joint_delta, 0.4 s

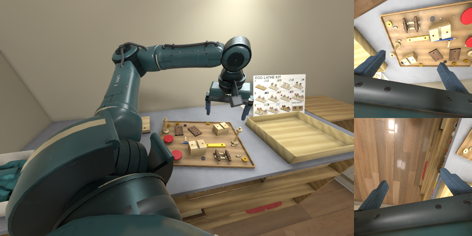R joints 126 22 -104 78 -58 97 -126, 479 -95 334, 0 0 -100, 0 100 0, 110. L joints 133 62 -113 118 98 -90 87, 425 288 263, 28 10 -96, -55 83 -7, 110. Torso joints 369. Base. Head 57 34. Camera 77 74 495, 45 69 -57, 84 -54 0

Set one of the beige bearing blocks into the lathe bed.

L508501499492553436565500 B500500500
